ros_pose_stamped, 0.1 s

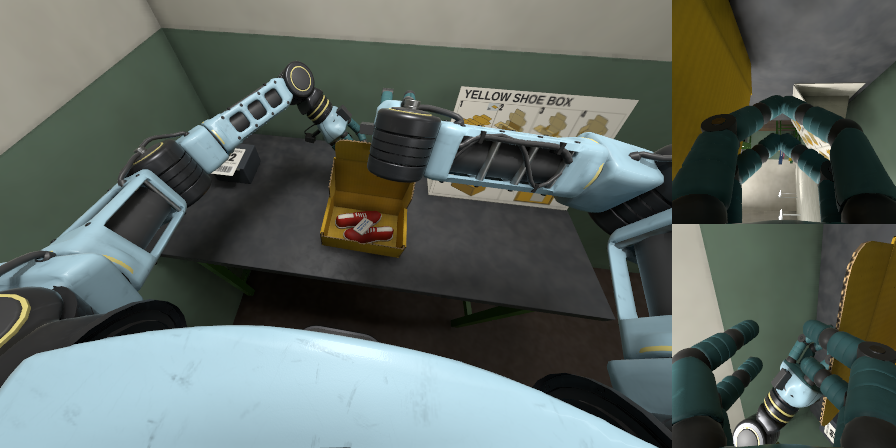R 520 -32 304, 87 -2 -50, -50 1 -87, 34, tips 19 -28 131, 19 23 130, -19 23 130, -19 -28 131. L 587 21 168, -2 -71 -71, 100 -2 0, 0, tips 18 4 131, 19 -6 131, -19 -8 130, -19 2 130. Base. Camera 119 11 587, 49 8 -87, 16 -99 0
right_pose: {position: {x: 0.5205, y: -0.0325, z: 0.3042}, orientation: {x: -0.605, y: 0.619, z: -0.358, w: 0.351}}
right_gripper: {position: 0.0344}
right_thumb: {thumb_x: 0.0185, thumb_y: -0.0277, thumb_z: 0.1309}
right_index: {index_x: 0.0186, index_y: 0.0230, index_z: 0.1301}
right_middle: {middle_x: -0.0186, middle_y: 0.0229, middle_z: 0.1301}
right_ring: {ring_x: -0.0186, ring_y: -0.0277, ring_z: 0.1309}
left_pose: {position: {x: 0.5871, y: 0.0213, z: 0.1678}, orientation: {x: 0.662, y: 0.645, z: -0.272, w: 0.267}}
left_gripper: {position: 0.0000}
left_thumb: {thumb_x: 0.0185, thumb_y: 0.0037, thumb_z: 0.1305}
left_index: {index_x: 0.0186, index_y: -0.0059, index_z: 0.1313}
left_middle: {middle_x: -0.0186, middle_y: -0.0084, middle_z: 0.1295}
left_ring: {ring_x: -0.0186, ring_y: 0.0015, ring_z: 0.1296}
base: {forward: 0.0000, left: 0.0000, turn_left: 0.000}

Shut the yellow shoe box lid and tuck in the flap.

right_pose: {position: {x: 0.5011, y: -0.0316, z: 0.2918}, orientation: {x: -0.605, y: 0.620, z: -0.358, w: 0.349}}
right_gripper: {position: 0.0422}
right_thumb: {thumb_x: 0.0185, thumb_y: -0.0278, thumb_z: 0.1309}
right_index: {index_x: 0.0186, index_y: 0.0317, index_z: 0.1316}
right_middle: {middle_x: -0.0186, middle_y: 0.0315, middle_z: 0.1311}
right_ring: {ring_x: -0.0186, ring_y: -0.0285, ring_z: 0.1309}
left_pose: {position: {x: 0.5798, y: 0.0211, z: 0.1698}, orientation: {x: 0.662, y: 0.645, z: -0.272, w: 0.267}}
left_thumb: {thumb_x: 0.0185, thumb_y: -0.0169, thumb_z: 0.1177}
left_index: {index_x: 0.0186, index_y: 0.0255, index_z: 0.1097}
left_middle: {middle_x: -0.0186, middle_y: 0.0175, middle_z: 0.1136}
left_ring: {ring_x: -0.0186, ring_y: -0.0251, ring_z: 0.1104}
base: {forward: 0.0002, left: 0.0001, turn_left: 0.000}
